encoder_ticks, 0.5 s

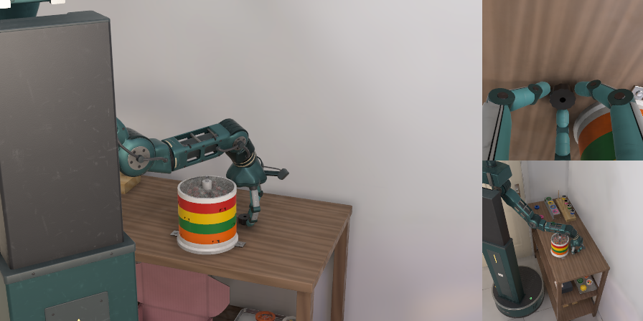R joints 85 34 60 15 -59 156, 150 -538 21, -1 4 -100, -42 91 4, 40, tips 0 -28 152, 24 14 152, -25 14 152. Torso joints 749. Base. Camera -1288 316 830, 80 -47 -37, -50 -86 0
3015,2437,2727,2215,1380,3828,40,0,-28,152,24,14,152,-25,14,152,749,0,0,2048

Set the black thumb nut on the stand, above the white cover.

3015,2438,2727,2215,1381,3828,18,0,-26,152,23,13,152,-20,12,152,749,0,0,2048
